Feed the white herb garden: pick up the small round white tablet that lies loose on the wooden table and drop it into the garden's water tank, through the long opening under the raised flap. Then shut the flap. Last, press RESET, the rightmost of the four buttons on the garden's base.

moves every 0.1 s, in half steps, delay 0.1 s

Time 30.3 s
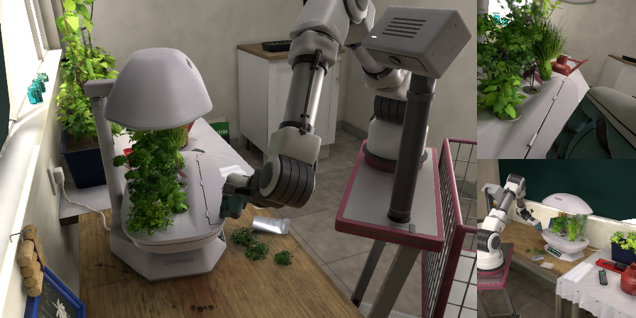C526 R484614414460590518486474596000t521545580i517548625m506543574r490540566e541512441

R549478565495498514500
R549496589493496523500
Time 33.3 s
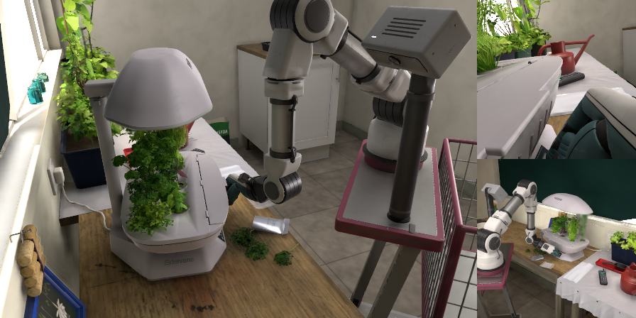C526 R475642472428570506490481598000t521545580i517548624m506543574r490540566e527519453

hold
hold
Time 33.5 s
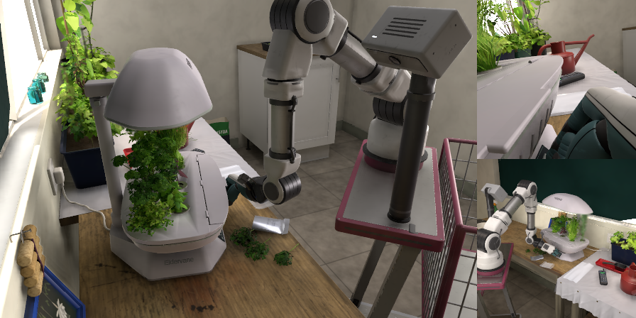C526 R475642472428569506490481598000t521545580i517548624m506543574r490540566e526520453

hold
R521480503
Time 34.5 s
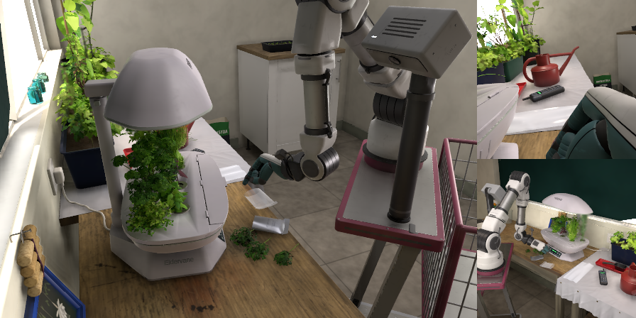C526 R497629476428570505490482598000t521545580i517548624m506543574r490540566e538506454

hold
hold
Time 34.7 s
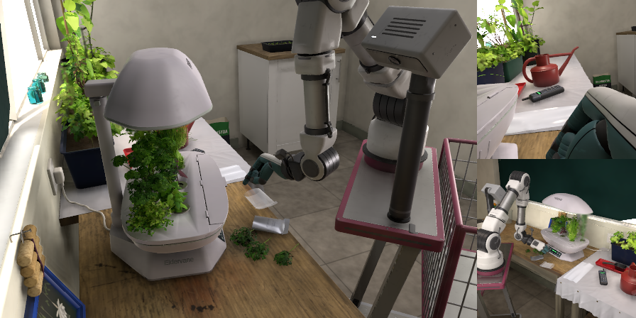C526 R497629476428570506490481598000t521545580i517548625m506543574r490540566e538506454

hold
Rt500500508i499509502m500500504r500500501
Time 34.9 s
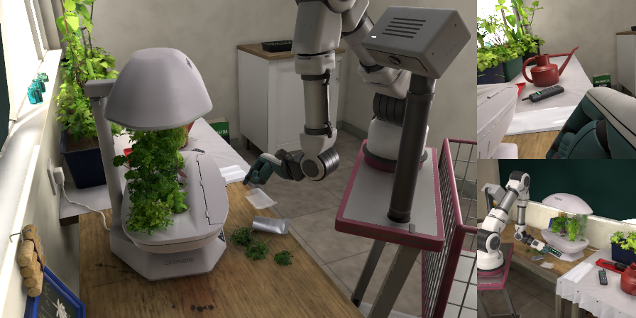C526 R497629476428570506490481598000t521545580i517548625m506543574r490540566e538506454

Rt498491529i499528504m499501520r500499513
Rt495467543i501542503m498522542r499507537
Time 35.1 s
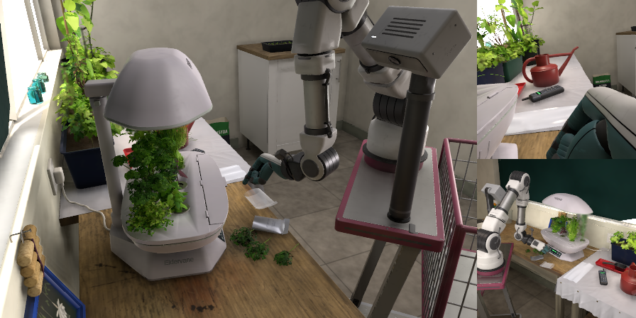C526 R497629476428570506490481598000t521545585i517553626m506543577r490540567e538506454

Rt495449532i503546497m498555543r497544552
Rt497456513i505530495m499553527r498561539
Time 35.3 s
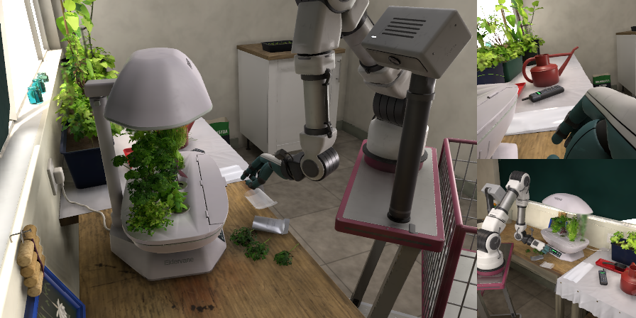C526 R497629476428570506490481598029t518525619i517584629m505555610r489542595e538506454

Rt499474499m500537507r499550515
Rt499489498m500517500r500526500
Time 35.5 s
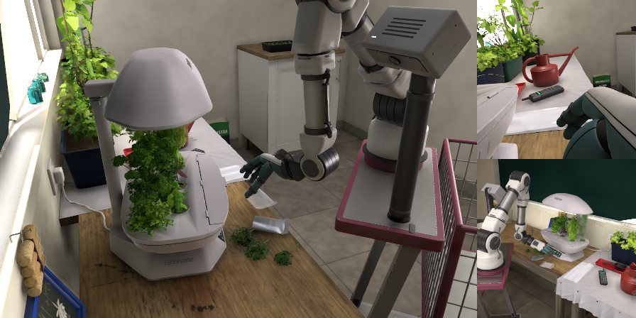C526 R497629476428570506490481598089t516495625i520603625m504595626r488589624e538506454

Rr500512498
hold
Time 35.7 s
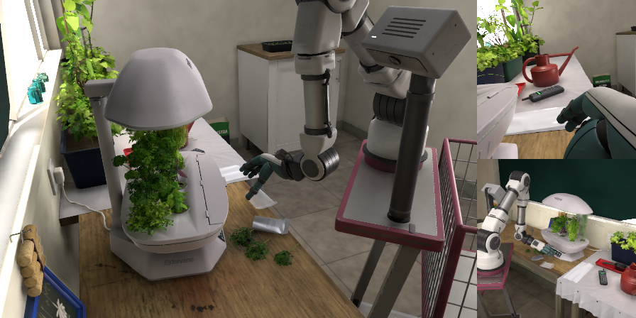C526 R497629476428570506490481598096t515488623i521605624m504605626r488602623e538506454

hold
hold
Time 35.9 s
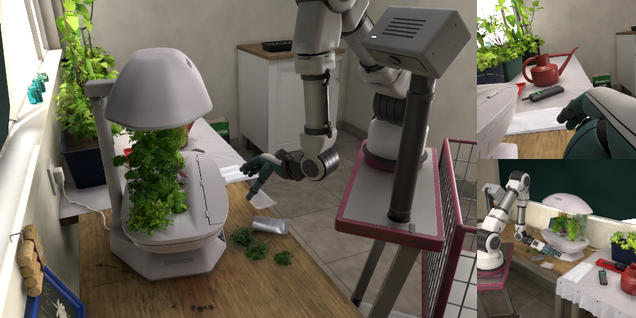C526 R497629476428570506490481598096t515488623i521605624m504606625r488606622e538506454

hold
hold
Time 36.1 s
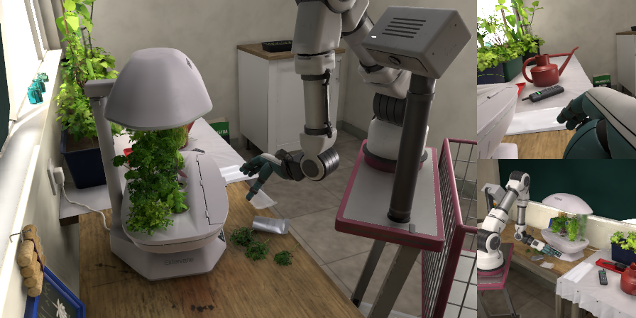C526 R497629476428570506490481598096t515488623i521605624m504607625r487606622e538506454

hold
hold
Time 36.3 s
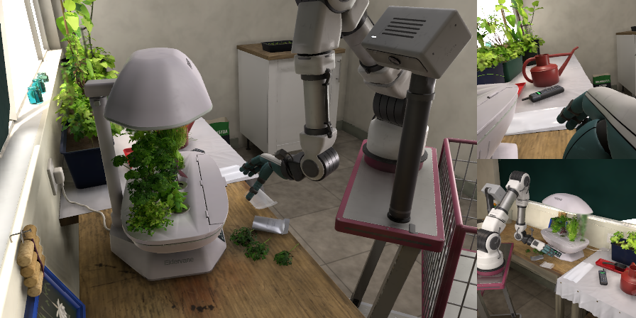C526 R497629476428570506490481598096t515488623i521605624m504607625r487606622e538506454

hold
hold
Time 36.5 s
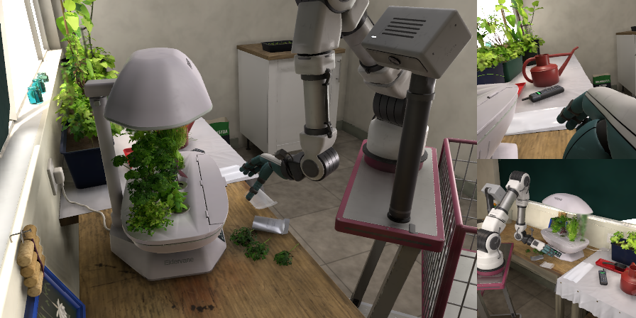C526 R497629476428570506490481598096t515488623i521605624m504607625r487606622e538506454

hold
hold
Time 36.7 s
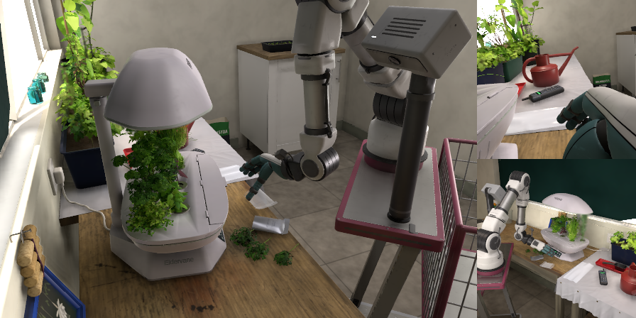C526 R497629476428570506490481598096t515488623i521605624m504607625r487606622e538506454

hold
hold
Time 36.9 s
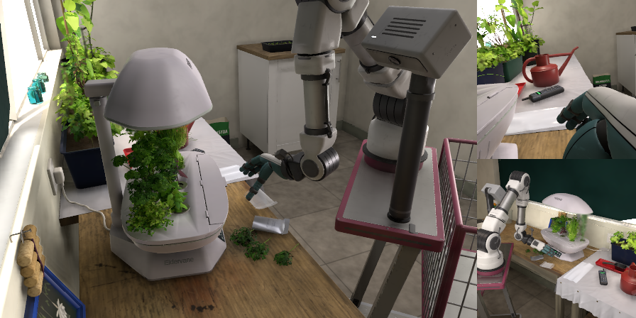C526 R497629476428570506490481598096t515488623i521605624m504607625r487606622e538506454

done
